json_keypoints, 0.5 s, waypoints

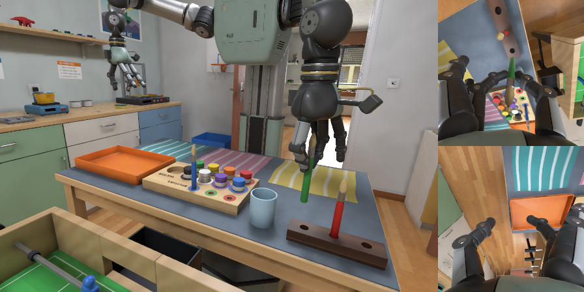R 479 -338 271, 1 1 -100, -15 99 1, 56, tips 0 -38 145, 23 99 132, 0 36 147, -23 99 132. L 579 438 168, -4 2 -100, 96 -26 -5, 8, tips 0 14 144, 23 -77 145, 0 -12 146, -23 -78 145. Base. Camera 1013 542 318, -77 -56 -29, -59 80 2
{"right": {"points": [478.1, -338.6, 390.5, 484.6, -375.2, 270.3, 473.1, -300.3, 270.7], "thumb": [0.0, -37.6, 145.0], "index": [23.0, 99.4, 132.0], "middle": [0.0, 35.9, 146.7], "ring": [-23.0, 99.5, 132.0]}, "left": {"points": [584.1, 436.1, 287.9, 592.7, 434.7, 167.4, 565.4, 442.0, 168.7], "thumb": [0.0, 14.2, 144.4], "index": [23.0, -77.3, 144.8], "middle": [0.0, -11.8, 146.1], "ring": [-23.0, -77.9, 145.2]}, "base": [0.0, 0.0, 0.000]}

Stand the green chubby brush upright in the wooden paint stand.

{"right": {"points": [478.2, -339.3, 390.2, 484.8, -376.1, 270.0, 473.2, -300.8, 270.4], "thumb": [0.0, -38.2, 145.1], "index": [23.0, 103.3, 128.1], "middle": [0.0, 36.2, 146.7], "ring": [-23.0, 103.3, 128.1]}, "left": {"points": [591.4, 242.9, 296.6, 595.5, 242.6, 176.2, 576.2, 247.9, 177.2], "thumb": [0.0, 2.3, 139.4], "index": [23.0, -77.5, 144.6], "middle": [0.0, 6.3, 137.5], "ring": [-23.0, -77.7, 145.3]}, "base": [-0.1, 0.0, 0.000]}
